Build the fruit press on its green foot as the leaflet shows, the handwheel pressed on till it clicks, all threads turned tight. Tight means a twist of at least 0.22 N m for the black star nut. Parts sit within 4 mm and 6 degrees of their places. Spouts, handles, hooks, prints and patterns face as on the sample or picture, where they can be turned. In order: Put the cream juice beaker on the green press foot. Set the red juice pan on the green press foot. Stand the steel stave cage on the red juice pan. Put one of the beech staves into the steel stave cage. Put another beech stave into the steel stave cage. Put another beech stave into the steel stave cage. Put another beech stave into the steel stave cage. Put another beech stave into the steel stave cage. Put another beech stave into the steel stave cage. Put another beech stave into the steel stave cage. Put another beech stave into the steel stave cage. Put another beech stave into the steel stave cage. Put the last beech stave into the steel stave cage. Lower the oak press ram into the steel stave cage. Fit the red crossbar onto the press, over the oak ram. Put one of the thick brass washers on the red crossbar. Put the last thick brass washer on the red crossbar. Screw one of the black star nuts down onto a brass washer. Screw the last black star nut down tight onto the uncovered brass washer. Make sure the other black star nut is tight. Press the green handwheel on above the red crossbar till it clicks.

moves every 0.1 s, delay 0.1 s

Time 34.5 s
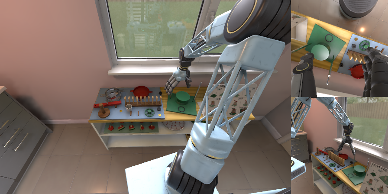C546 R564654421500600500404500473152t500408676i530590678m500590678r470590678e566518328

hold
R496501500t500503500i500497500m500497500r500497500
R489504500t500507500i500493500m500493500r500493500
R479507500t500510500i500490500m500490500r500490500
R470510500500501500500t500510499i500490499m500490499r500490499
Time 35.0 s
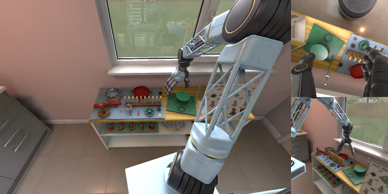C546 R561656421500600500404500473148t500413677i530585679m500585679r470585679e565518328

R461514500t500509499i500490499m500490499r500490499
R455517500500501500500t500508500i500490500m500490500r500490500
R452517500500501500500t500507500i500490500m500490500r500490500
R451517500500501500500t500507500i500489500m500489500r500489500
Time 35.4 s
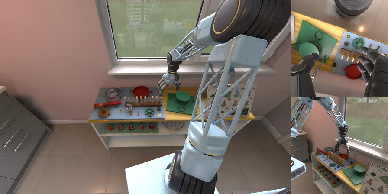C546 R544662422500600500403500475125t500424676i530572678m500572678r470572678e560519333

R451517500500501500500t500507500i500489500m500489500r500489500
R451518500500501501500t500507499i500489500m500489500r500489500
R451517500500501501500t500508499i500489500m500489500r500489500
R452517500t500509500i500495500m500495500r500495500
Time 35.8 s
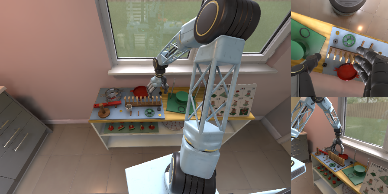C546 R519670422500600500403500477100t500433676i530556678m500556678r470556678e549524342

R451517500500501500500t500509500i500495500m500495500r500495500
R451517501t500510500
R451517500501501501500t500503500i500497500m500497500r500497500
R452518500501502501500t500518499i500489499m500489499r500489499
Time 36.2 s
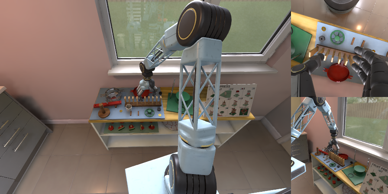C546 R501677422501600499403500478088t500441676i530552678m500552678r470552678e541528348

R452517500t500501500i500499500m500499500r500499500
R451517500500501500500t500502500i500502500m500502500r500502500
R451517500500501500500t500499500i500504501m500504501r500504501
R452518500t500499500i500503500m500503500r500503500
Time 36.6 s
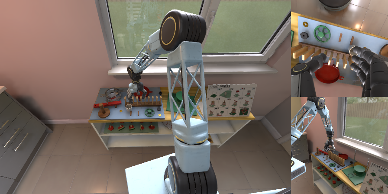C546 R479685423500600499402500480080t500447676i530550678m500550678r470550678e529534355

R458522501i500501500m500501500r500501500
R467527500501501501500
R479529500
R491528500
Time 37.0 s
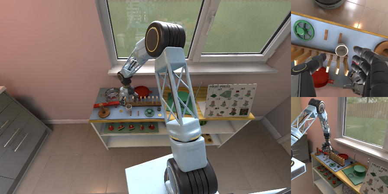C546 R463695423500600500402500481082t500446676i530551678m500551678r470551678e517542362

R499523499
R501515500
R501508499500500500500
R500503500
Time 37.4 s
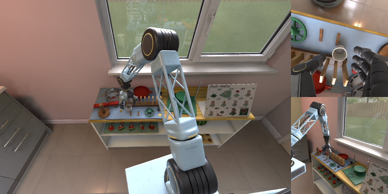C546 R462704423500600500402500481082t500446676i530551678m500551678r470551678e513548366

hold
hold
R500500500t500501500
R500506500t500504500i500496500m500496500r500496500
R499512501t500507500i500493500m500493500r500493500
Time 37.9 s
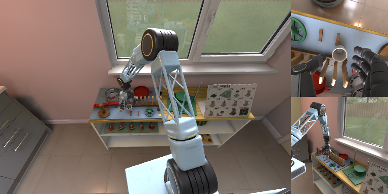C546 R462705423500600500402500481082t500447676i530551678m500551678r470551678e512549367

R499517501t500510500i500490500m500490500r500490500
R500519500t500512500i500489500m500489500r500489500
R500515500t500512500i500488500m500488500r500488500
R500510500t500512500i500488500m500488500r500488500
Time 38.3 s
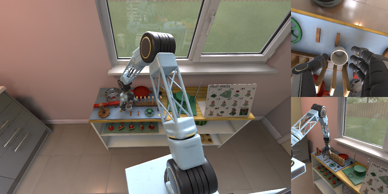C546 R461711423500600500402500481064t500455676i530542678m500542678r470542678e511553369

R501505500t500512500i500489500m500489500r500489500
Rt500503499i500499500m500499500r500499500
Rt500507498i500500499m500496499r500500499
Rt500511496i500499498m500492497r500499498
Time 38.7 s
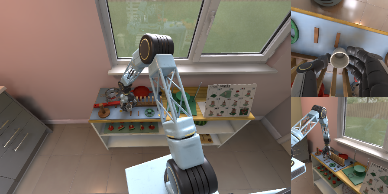C546 R461714424500600500402500481048t500464677i530530678m500536679r470530678e510555370

Ri500497499r500497499
Rt500513497i500495499m500488497r500495499
Rt500511498m500486498
hold
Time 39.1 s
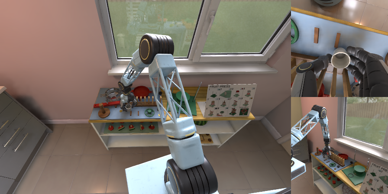C546 R461714423500600500402500481047t500467675i530529677m500537678r470529677e510555370

R500499500i500498500m500484497r500498500
R500495500i500498500r500498500
R500489500
R500482500
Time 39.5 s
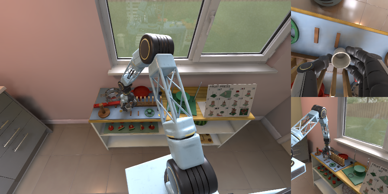C546 R461713423500600500402500481047t500468675i530526676m500538679r470526676e510554370

R500477500
R500468500
R502461499
R512461500500502500500
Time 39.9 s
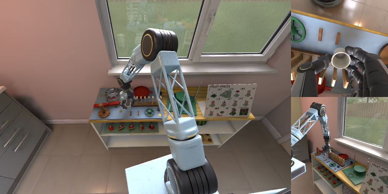C546 R462703423500600500402500482047t500468675i530525676m500538679r470525676e513548366

R526467501500504500500
R540481501499505500500
R549493500499506500500t500511497i500499500m500482496r500499500
R553500500499507500500
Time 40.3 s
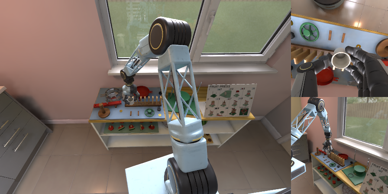C546 R472689424500600500401500486047t500468675i530525676m500538679r470525676e521538359

R554500500500508500500
R554500500500508500500
R554500500500507499500
R553500501500507499500
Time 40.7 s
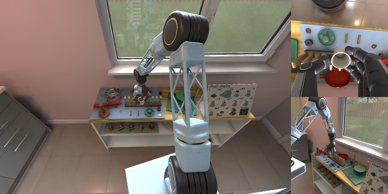C546 R495689423499600500400499497047t500468675i530524676m500538679r470524676e533534356

R553500500499507500500
R554500500499507500500
R554500501500507499500
R553500500500507499500
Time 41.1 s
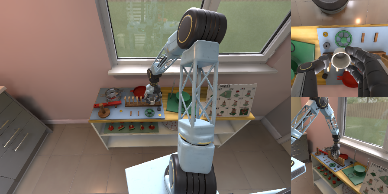C546 R518689423499600500400499508047t500468675i530524676m500538679r470524676e544532354

R552500500500508500500
R553500501500507500500
R553502500500507499500
R552507500500507499500
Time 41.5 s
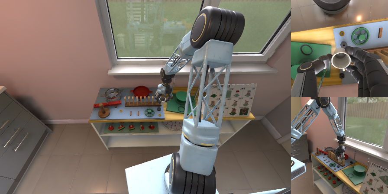C546 R544690423500600500402500520047t500468675i530524676m500538679r470524676e557531351

R552511500500507500500
R552513501500507500500
R551514500500507499500
R548514500500507499500
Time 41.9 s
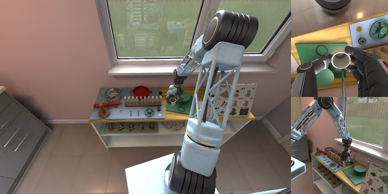C546 R564694423500600500404500529047t500468675i530524676m500538679r470524676e566534352

R544514500501506500500
R534516500501505500500
R523517500
R511516500500501499500
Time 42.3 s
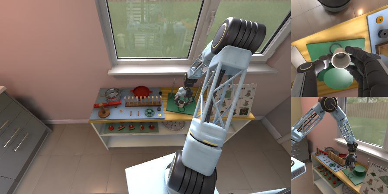C546 R583700423500600500408500538047t500468675i530524676m500538679r470524676e576539354

R505512500t500510498
hold
R499501500
hold
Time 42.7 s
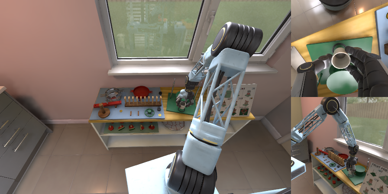C546 R586706423500600500408500539047t500468675i530524676m500538679r470524676e578543356

hold
R501505499500500502500
R502511498501500503500
R503514498501500503500
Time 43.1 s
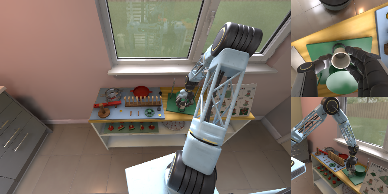C546 R586706423499600500408499539047t500468676i530524676m500538679r470524676e579543356

R502513498
R501510499500500501500
R500507500
R500504500
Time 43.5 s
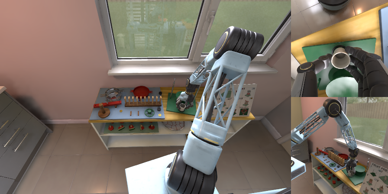C546 R587712422496600501408496539047t500468676i530524676m500538679r470524676e583547358

hold
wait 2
R500501500t500505499m500491498
Rt500501500m500499500
Rt500499500i500501500m500501500r500501500
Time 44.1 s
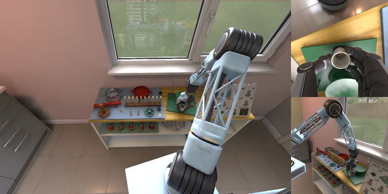C546 R587713422496600501408496539047t500467676i530524676m500538679r470524676e583548358

Rt500499500
Rt500499500i500502500m500501500r500502500
Rt500499500i500502500r500502500
Rt500495500i500506500m500504500r500506500
Rt500490500i500513501m500507499r500513501
R500495500t500488500i500516501m500509499r500516501
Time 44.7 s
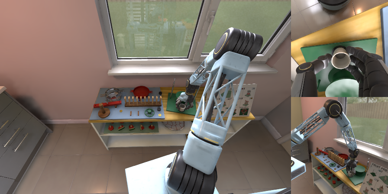C546 R587713422496600501408496539054t500464676i530529676m500542679r470529676e583548358

R500489500t500490500i500514501m500508499r500514501
R500483499i500509501m500504500r500509501
R500480499m500501500
R500482500m500498500
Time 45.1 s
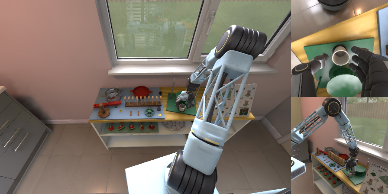C546 R587708422496600501408496539073t500453676i530544678m500550678r470544678e583545356

R499487500m500497500
Rm500497500
R500498500m500497500
hold
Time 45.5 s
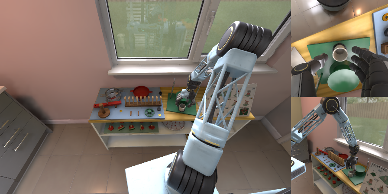C546 R587703422496600501408496539071t500453676i530545678m500547678r470545678e582542353

hold
Rt500499500i500501500m500500501r500501500
Rt500488502i500512501m500511501r500512501
Rt500463500i500536499m500535499r500536499
Rt500443489i500552492m500554491r500552492
Rt500442480i500559481m500554484r500559481
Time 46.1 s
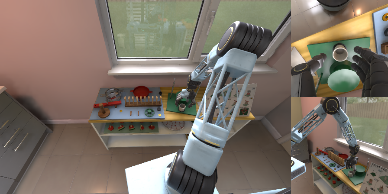C546 R587703422496600501408496539112t500432678i530568679m500568679r470568679e582542353

Rt500459481i500541482m500538483r500541482
Rt500477486m500522487
hold
Rt500495495m500505497
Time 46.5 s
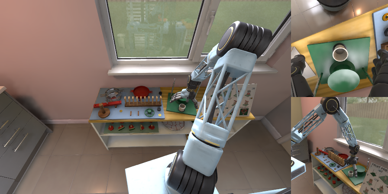C546 R587703422496600501408496539152t500386661i530616662m500614663r470616662e582542353

hold
R499499501t500500501i500498501m500499501r500498501
R494497503m500498501
R487493505501498501500
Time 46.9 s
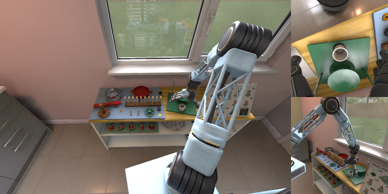C546 R587703422496600501408496539152t500381656i530618661m500618660r470617661e582542353

R477488508501496501500
R469483512501495500500t500501500
R461480516501493500500
R457480517501492501500
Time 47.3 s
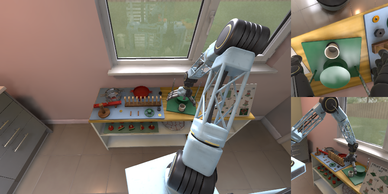C546 R577698426495600502406495534152t500382658i530616662m500616662r470616662e577539353

R455486519502492501500
R452493521502491501500
R451498522502491501500
R452499521503491501500
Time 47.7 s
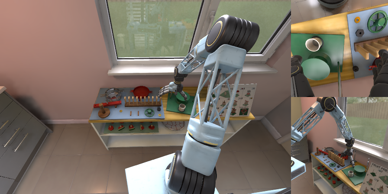C546 R558692434494600504403494522152t500383658i530616662m500616662r470616662e569538355

R453499522503490501500
R453500523503489500500
R453500524503489500500
R452500524503489501500
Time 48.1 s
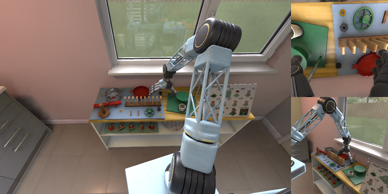C546 R535692446493600506400493505152t500383658i530616662m500616662r470616662e558543362

R454499525503488501500
R455501526504487501500
R456506527504487500500
R458512527504487500500
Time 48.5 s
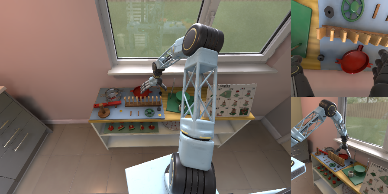C546 R517692456491599509401492488152t500383658i530616662m500616662r470616662e553547368

R461519528505486500500
R465524529505485500500
R469526529505485500500
R474527527505486500500
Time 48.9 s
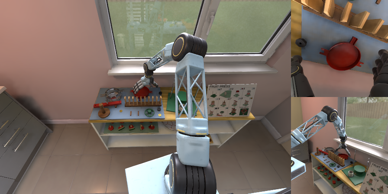C546 R500699468490599512406494467152t500383658i530616662m500616662r470616662e546560378

R481524523505488500500
R488520518505490500500
R493514512504493500500
R496509507502496500500
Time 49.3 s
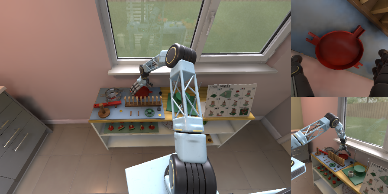C546 R491710478488598516414497449152t500383658i530616662m500616662r470616662e542573385

R498505503
hold
hold
hold
